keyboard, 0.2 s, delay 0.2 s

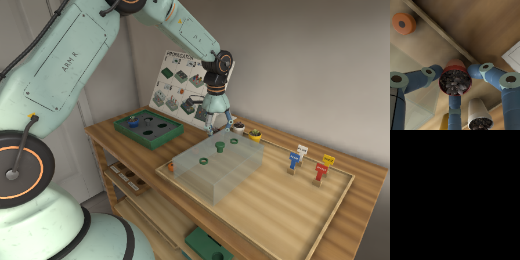R 62 414 720, -1 100 0, 53 1 85, 40, tips 0 -27 146, 24 14 146, -25 14 146. Base. Camera 474, -1 49 87, 100 3 0

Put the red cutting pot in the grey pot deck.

> r10 x14
